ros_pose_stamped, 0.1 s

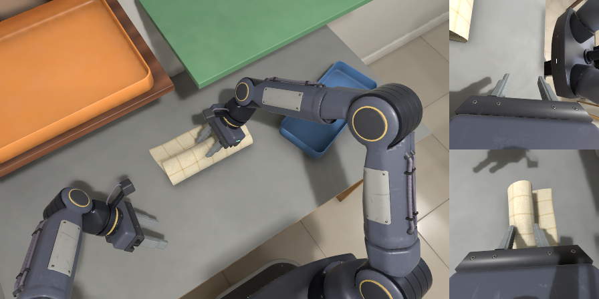R 564 -57 65, 8 58 -81, 100 -2 8, 39. L 411 164 101, -37 -51 -78, -91 2 42, 60. Base. Camera 195 101 916, 36 -21 -91, -52 -85 -1
right_pose: {position: {x: 0.5642, y: -0.0567, z: 0.0651}, orientation: {x: -0.669, y: -0.675, z: -0.248, w: 0.187}}
right_gripper: {position: 0.0390}
left_pose: {position: {x: 0.4111, y: 0.1637, z: 0.1009}, orientation: {x: 0.699, y: -0.632, z: 0.033, w: 0.332}}
left_gripper: {position: 0.0596}
base: {forward: 0.0000, left: 0.0000, turn_left: 0.000}

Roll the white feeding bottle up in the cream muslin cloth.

right_pose: {position: {x: 0.5922, y: -0.0573, z: 0.0703}, orientation: {x: -0.671, y: -0.674, z: -0.247, w: 0.187}}
left_pose: {position: {x: 0.4110, y: 0.1639, z: 0.1010}, orientation: {x: 0.699, y: -0.633, z: 0.032, w: 0.332}}
base: {forward: 0.0001, left: -0.0001, turn_left: 0.000}
